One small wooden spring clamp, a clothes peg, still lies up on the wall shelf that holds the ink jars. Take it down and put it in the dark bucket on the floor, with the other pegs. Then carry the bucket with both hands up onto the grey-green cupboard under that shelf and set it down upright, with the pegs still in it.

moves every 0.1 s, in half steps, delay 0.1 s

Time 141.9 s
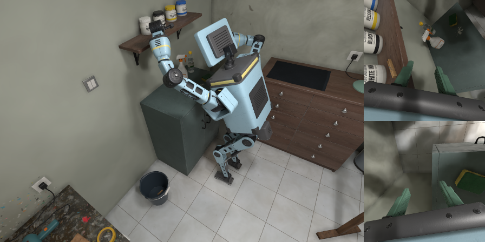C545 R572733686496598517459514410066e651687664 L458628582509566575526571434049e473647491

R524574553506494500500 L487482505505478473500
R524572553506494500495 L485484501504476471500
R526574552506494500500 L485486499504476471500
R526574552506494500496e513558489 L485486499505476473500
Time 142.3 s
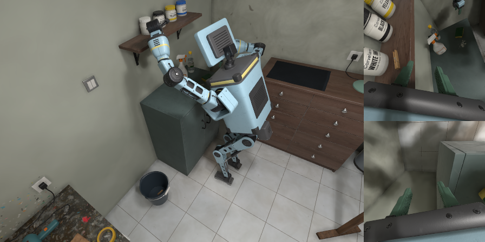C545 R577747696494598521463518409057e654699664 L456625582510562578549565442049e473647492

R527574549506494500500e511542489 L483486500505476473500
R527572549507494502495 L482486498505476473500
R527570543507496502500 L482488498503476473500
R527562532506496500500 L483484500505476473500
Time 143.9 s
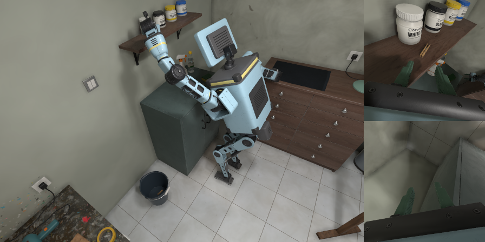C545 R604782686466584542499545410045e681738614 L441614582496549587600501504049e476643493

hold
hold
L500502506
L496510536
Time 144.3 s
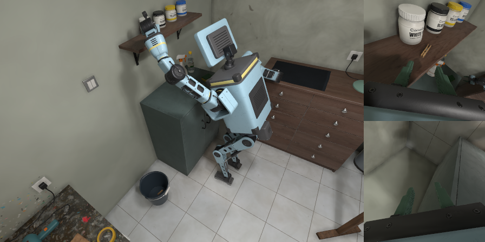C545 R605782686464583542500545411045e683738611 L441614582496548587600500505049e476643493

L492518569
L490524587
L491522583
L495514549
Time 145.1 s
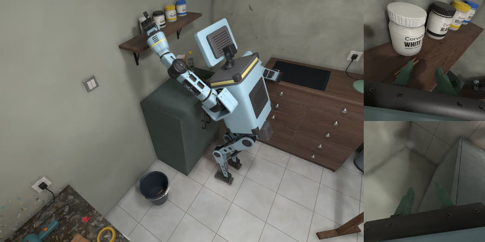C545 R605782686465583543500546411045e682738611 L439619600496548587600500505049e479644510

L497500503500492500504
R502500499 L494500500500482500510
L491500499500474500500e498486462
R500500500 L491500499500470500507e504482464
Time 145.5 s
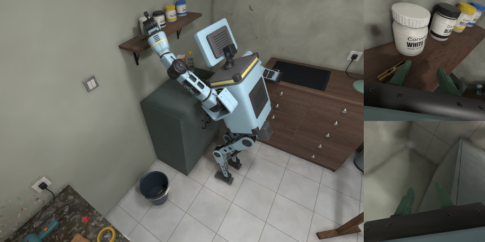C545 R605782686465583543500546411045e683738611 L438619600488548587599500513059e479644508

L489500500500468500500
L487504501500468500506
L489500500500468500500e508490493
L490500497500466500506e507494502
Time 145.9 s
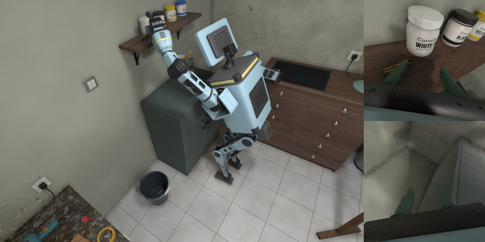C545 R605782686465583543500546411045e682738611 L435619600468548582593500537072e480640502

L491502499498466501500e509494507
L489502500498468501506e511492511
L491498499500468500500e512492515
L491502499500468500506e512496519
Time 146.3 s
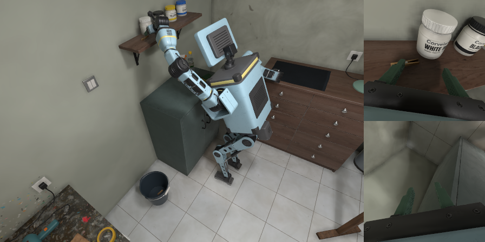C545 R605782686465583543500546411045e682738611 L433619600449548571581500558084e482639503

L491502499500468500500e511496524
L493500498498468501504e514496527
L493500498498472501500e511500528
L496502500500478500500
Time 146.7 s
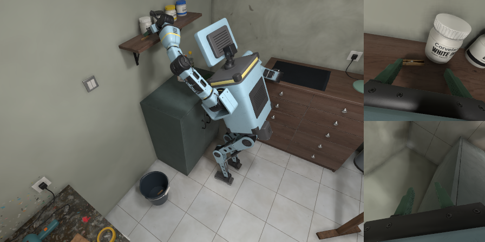C545 R605782686465583543500546411045e682738611 L432619600434549557565500576094e485638508

Le502504512
hold
hold
hold
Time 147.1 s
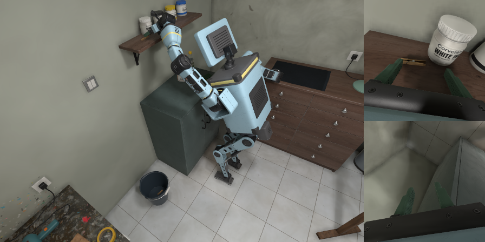C545 R605782686465583543500546411045e682738611 L431619599430549552559500580094e485638511

L484500491500500500496e492508501
L468500482e483516500
L456506480500498500497e483516500
L456508487e487512501
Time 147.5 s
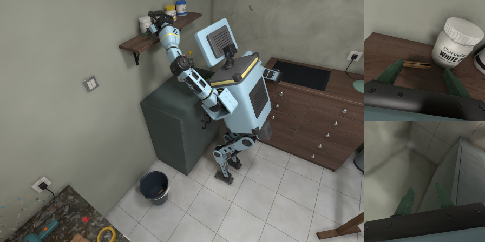C545 R605782686465583543500546411045e682738611 L426619597430549552559500581087e484640511

L466516500
L476520509
L483520513
L486516509
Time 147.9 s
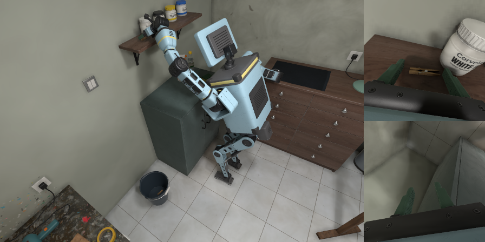C545 R605782686465583543500546411045e682738611 L420623597429549551559500581087e481643512

L493508505
hold
hold
L500500500500500500497
hold
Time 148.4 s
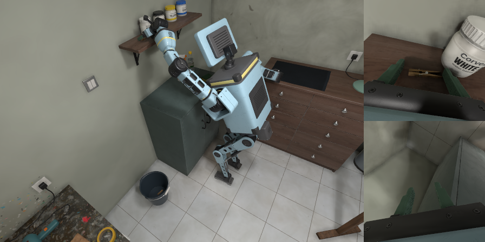C545 R605782686465583543500546411045e682738611 L418625598429548551559500581087e480644513

L500500500500500500497
hold
L501500502500500500497
hold
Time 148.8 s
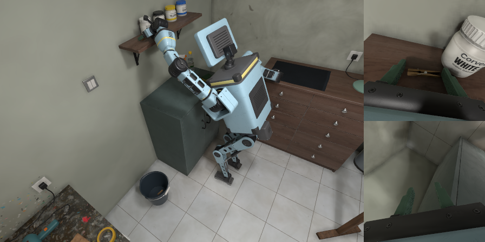C545 R605782686465583543500546411045e682738611 L418625598429548551559500581081e480644513

L500500500500500500497
hold
L500500500500500500497
L500500500
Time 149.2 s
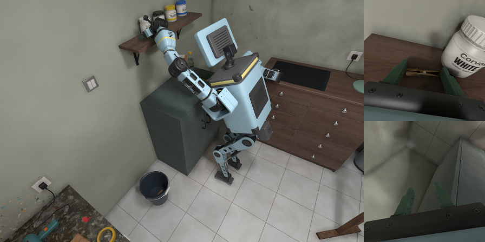C545 R605782686465583543500546411045e682738611 L418625598429548551559500581075e480644513

L500500500500500500497
hold
L500500500500500500497
hold
L500500500500500500497
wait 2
L509476495
L518454487
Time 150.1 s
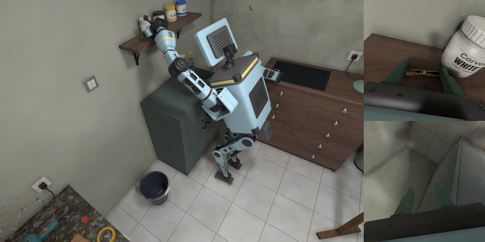C545 R605782686465583543500546411045e682738611 L418625598429548551559500581072e480644513

L535444478
L539452472
L524472480
hold
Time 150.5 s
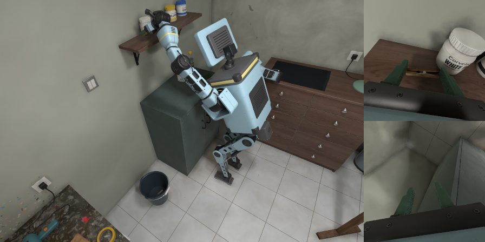C545 R605782686465583543500546411045e682738611 L425614594429548551559500581072e485639513

L498502501
hold
R499500496500498500500 L502500495
R494502483503492503500 L510502475499502496500
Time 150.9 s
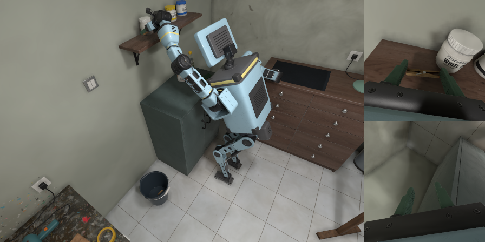C545 R605782686465583543500545411045e682738611 L425613593429549551559500581072e486639512

R485504467508484505500 L518504451497504493500e473506452
R478506448514476508500 L527504424498506488500e461518438
R471508436516470509500 L531508407496508484500e464520428
R470508432519468510500 L529514403494510485500e467524429
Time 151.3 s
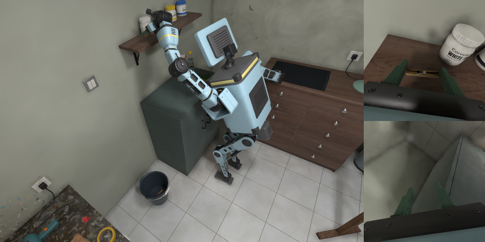C545 R602783679457579543508551414045e684738605 L429614583433552553561498579072e480640503

R471508434519468510500 L530518409494508485500e471524434
R470508432517468511500 L524532418494506483500
R470508432517468511500 L516544425491504482500
R472510432516468509500 L506564438489500483500
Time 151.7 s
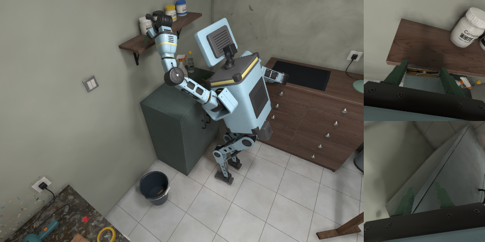C545 R595785665441570541523563426045e687734594 L436618564442561554565494576072e474646488

R472508432516468509500 L501578446487496483500
R471508430517468511500 L494590455485494484500
R471508430517468511500 L490596461484494485500
R471508430517468511500 L489602466484494485500e487538456
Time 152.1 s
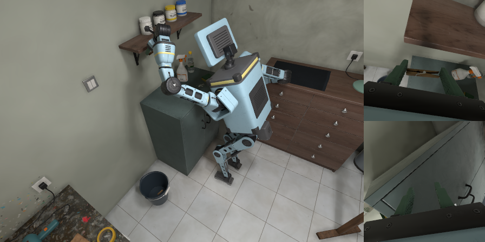C545 R589787649428560534534574442045e690726592 L436634551449572547562493578072e469654477

R471508430517466511500 L489602466485494484500
R473508429517466511500 L489602466485494484500
R473508429516468509500 L487602466486494486500
R473510429516468509500 L487604466486494486500
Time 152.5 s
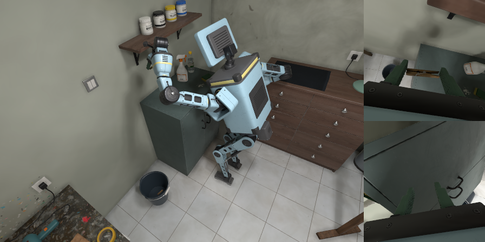C545 R583789634416550522540583462045e691721599 L434656544455582537558495581072e466663468

R474508431517468511500 L488602464485494484500
R474506431517468511500 L489602466485492484500
R473504433516468509500 L489600466486492486500e499534470
R473504435516466509500 L487600466486494486500
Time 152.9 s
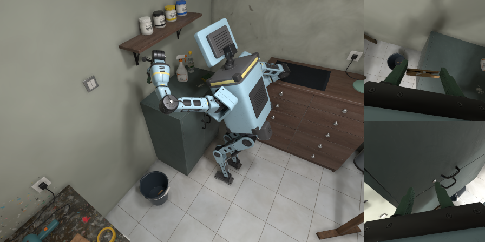C545 R577790619410542508540590483045e690723607 L431679537463589526553498585072e464673461

R474502437519468510500 L488600464486494486500
R473498442521472511500 L489602466484494487500
R474496443523474510500 L489600466486494486500
R473494446526478512500 L488600464486494486500
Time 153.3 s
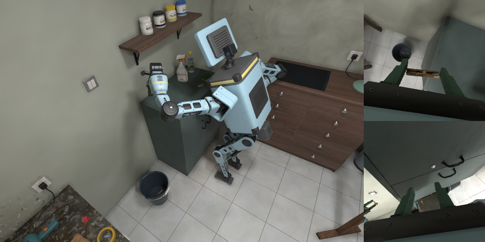C545 R571791605407535493535594505045e687728613 L428701529471595514549502587072e464681455

R472492449528480513500 L488598464486494486500e502528484
R473490451530480512500 L488598462486492486500e501524487
R474490454530480512500 L487596460486492486500e502522489
R475488456528480513500 L485594456486494486500e503526490
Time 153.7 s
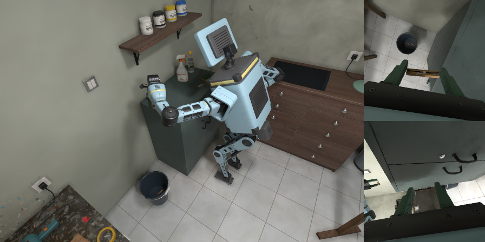C545 R566789594406529485524592530045e684735612 L426723521481598503545506589072e465688452

R473486457528480513500 L483592455488494490500
R473484457530480512500 L482590453492494495500
R473486457530482512500 L480590452495496498500
R473486457528482513500 L479586450497496503500
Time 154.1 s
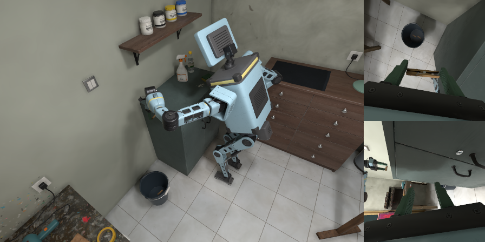C545 R560786584406525477509584553045e680741612 L422743512489599493541511590072e465694449

R475486456528480513500 L476586447498498507500
R475486456528480513500 L473584446502498510500
R475486458528480513500 L472584444502498510500
R475486456530480512500 L473582442502498510500
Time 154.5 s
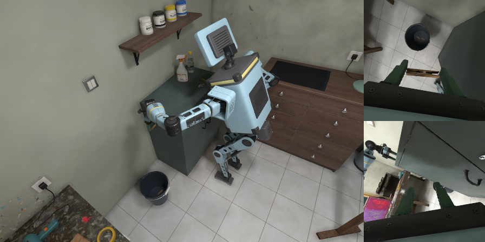C545 R554783574407522469493571570045e675748613 L417762500486599492539513591072e469700443

R473486457530480512500 L473580440502498510500
R473486457529480515500e458536520 L472580438502496510500
R475488458529480515500 L470580439501496508500
R475488458530480512500 L470578439501498508500
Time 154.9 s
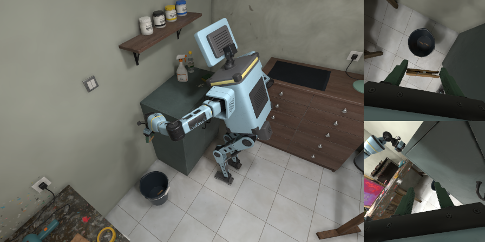C545 R548781565410521461476551582045e667755618 L411780487479597492536515592072e472704438

R475486458530482512500 L472578438502498510500
R475486456528482513500 L472578438502498510500
R475488458528480511500 L473576442502498510500
R478490465525482510500 L477566451501498508500e495516510
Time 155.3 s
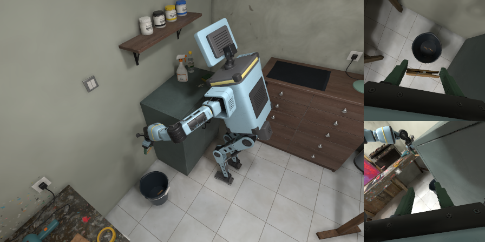C545 R543778555414522454461529587045e655763622 L404797473473596492534517593072e473708438

R486494473518486508500e447518523 L481550462500498506500e492512514
R494496483510492505500e468508517 L488524481
Re486502508
L500500500
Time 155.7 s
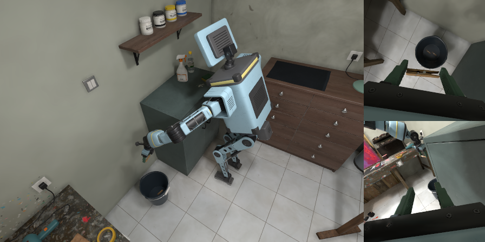C545 R540776549418524449451514586045e644767626 L400808465469595492532518593072e472711440

hold
hold
R500504500 L500504500
R500512500e496510506 L502514499e503518497
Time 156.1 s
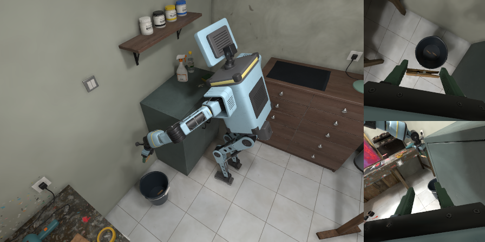C545 R540776549418524449450514586045e644767627 L400808465469595492532518593072e472711440

R500520500e491520510 L504522499e506530493
R500526500499500498500e491528510 L504528499e503536492
R500530500e493534509 L500530500e502538495
R502538499e494540507 L502540499e500546496
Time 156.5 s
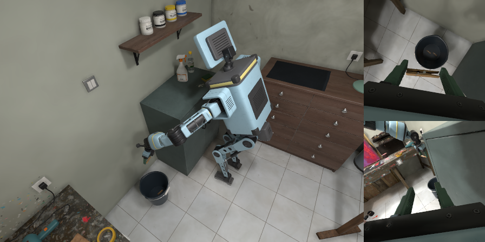C545 R540781549418524448451515586045e643771628 L401813465469595492532518593072e473716439

R500544500e494542507 L500544500500500500500e501550497
R500550500e496540506 L500550500e500552500
R500550500e497538503 L500550500e498550501
R500544500e499538503 L500544500e500544500
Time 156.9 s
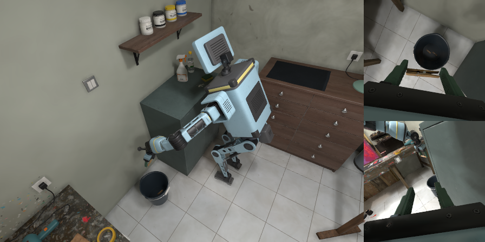C545 R540792549418524449451514586045e642779629 L401824465470595492532518593072e473727439

R500538500e497538503 L500538500e499540498
R500538500e497538503 L500538500e499540498
R500540500e499538503 L500540500e499542498
R500542500e499538503 L500542500e500542500
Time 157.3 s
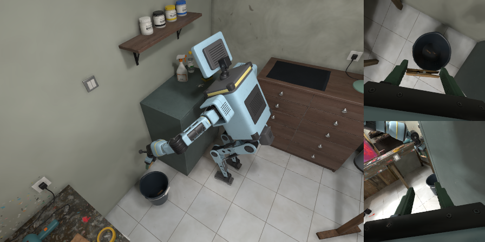C545 R540800549418524448451514586045e641788630 L401833465469595492532518593072e473736438

R498542501e499538503 L500542500e498542501
R498540501e499538503 L500540500e498540501
R500538500e499538503 L500538500e499540498
R500540500e499538503 L500542500e500542500
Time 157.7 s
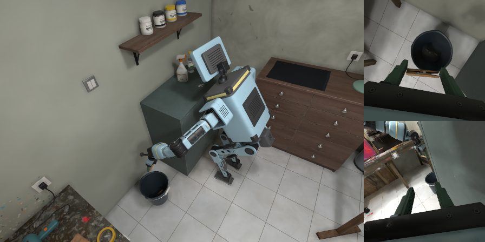C545 R540810549418524448451514586045e641796630 L401842465469595492532518593072e473745438

R500540500e499538503 L500542500e498542501
R500540500e499538503 L499540503e498540501
R500540500e499538503 L500538500e497538499
R500540500e499538503 L500538500e497538499
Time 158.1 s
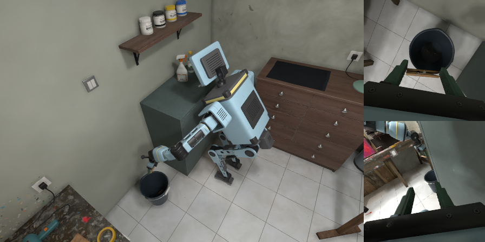C545 R540818549418524448451514586045e640804631 L401851465469595492532518593072e472754438

R500542500e499538503 L500544500e498540501
R500542500e499538503 L500544500e498540501
R500540500e499538503 L500540500e497538499
R500538500e499540503 L500538500e497538499
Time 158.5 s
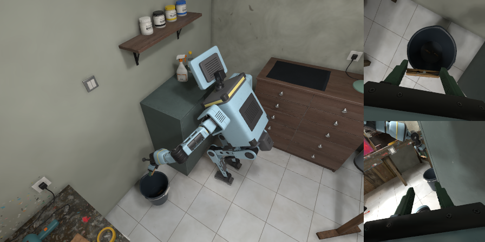C545 R540827549418524448450514586045e640812631 L401860465469595492532518593072e472763438

R499538503e499542503 L500538500e497538499
R499540503e497544503 L500542500e497540499
R500542500e497544503 L500544500e497542499
R500544500e498544501 L500544500e496540500
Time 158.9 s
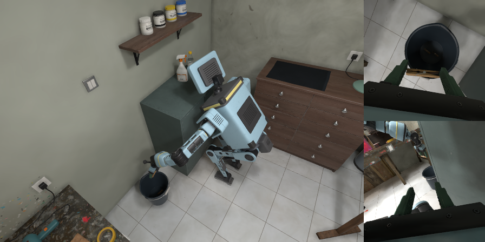C545 R539836550418525448451514586045e640821632 L401869465469595492532518593072e471771438

R500542500e498544501 L499540498e496538500
R500540500e496544501 L500538500e497538499
R500542500e496544501 L500542500e496538500
R500542500e496544501 L500542500e496538500
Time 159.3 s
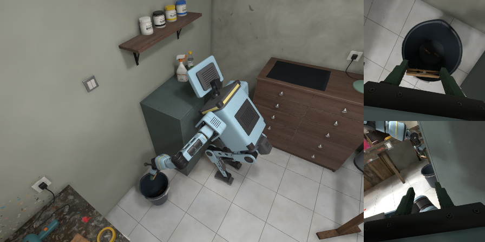C545 R539845550418525449451514586045e639831632 L401878465469595492532518593072e471779437

R500540500e497544503 L500540500e496536500
R500538500e497544503 L500540500e496536500
R498540501e496544501 L498540501e496536500
R498540501e496544501 L499538498500498500500e496534500
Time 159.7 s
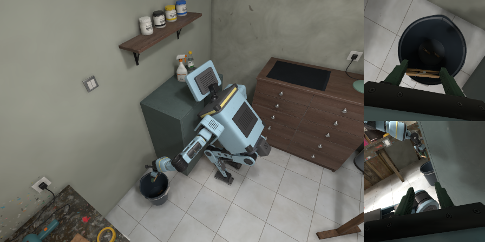C545 R539854550418525448450514586045e639841633 L401887465469595492532518593072e470787437

R500536500e497544503 L500534500e496530500
R500530500501502502500e495544504 L501530502e496526500
R500524500e495534504 L498522501e497520499
R500516500e497520503 L500516500e499514498
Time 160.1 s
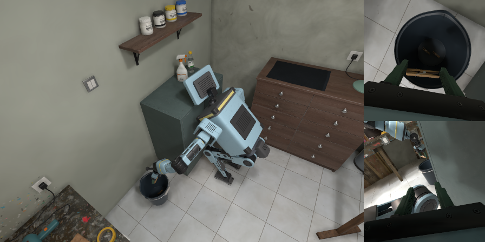C545 R539862550417524449451514586045e638852633 L400894465469595492531518593072e468795437

R500510500e499508503 L501510497
Re500502500 L500504500
hold
hold
L500530500
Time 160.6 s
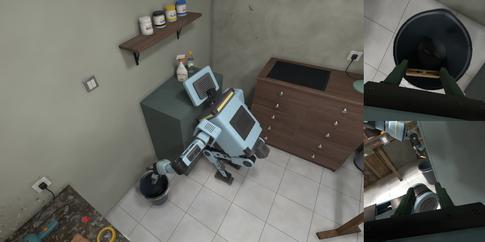C545 R539863550417524449451514586045e637853634 L400895465469595492531518593072e468796437

L499560503
L498588505502502499500
L496600506501502502500
L498608505
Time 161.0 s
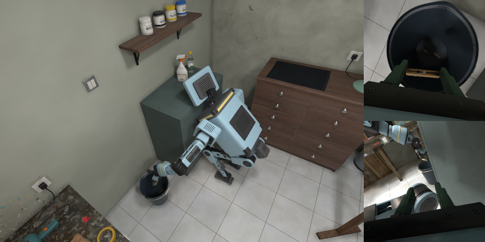C545 R539863550417524449451514586045e637853634 L400906466469595492532518593072e467805440

L498610505
L496608506501502502500
L497604508
L498594505
